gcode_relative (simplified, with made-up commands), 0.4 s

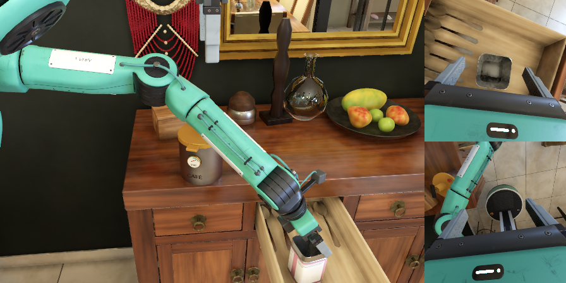R 577 35 1309, 0 0 -100, 0 -100 0, 110. L 835 49 824, 54 12 -83, 20 -98 -1, 110. Camera 523 -569 1489, 9 85 -52, 100 -10 0

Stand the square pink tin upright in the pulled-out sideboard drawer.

T2 G91 G1 X-5.2 Y-0.6 Z58.4
